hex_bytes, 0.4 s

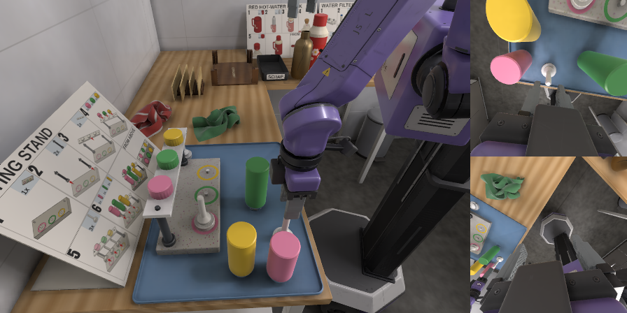R 198 149 838, 0 100 0, 67 0 74, 94. L 105 398 308, 0 100 0, -4 0 100, 34. Camera 529, -1 66 76, 100 1 0

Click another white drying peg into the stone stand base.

8008008008008008000007F48029D8800800800A46
